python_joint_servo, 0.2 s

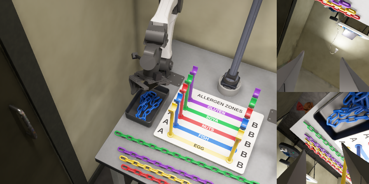R joints 12 -28 120 60 92 -53, 297 -292 160, 46 6 -89, -80 45 -38, 75. L joints -25 -44 165 -21 49 9, 349 307 142, 95 -27 -13, 23 93 -27, 75. Camera 981 107 1195, -52 -31 -80, -47 88 -4
right.servo_j([0.204, -0.484, 2.100, 1.045, 1.603, -0.917])
right.gripper.move(0.075)
left.servo_j([-0.439, -0.772, 2.886, -0.371, 0.860, 0.162])
left.gripper.move(0.075)

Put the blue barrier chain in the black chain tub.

right.servo_j([0.204, -0.484, 2.099, 1.069, 1.603, -0.917])
right.gripper.move(0.074)
